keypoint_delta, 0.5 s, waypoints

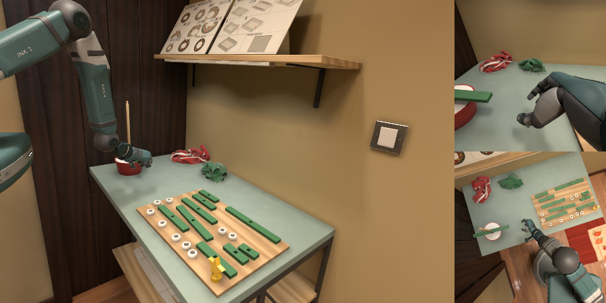R -335 405 976, -23 79 57, 93 0 37, 23, tips 15 21 124, 15 73 125, 6 43 74. Base. Camera 520, 2 30 95, 100 -8 0

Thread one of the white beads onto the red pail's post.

R573549365531511505546511485t500500500i500500500m500500499
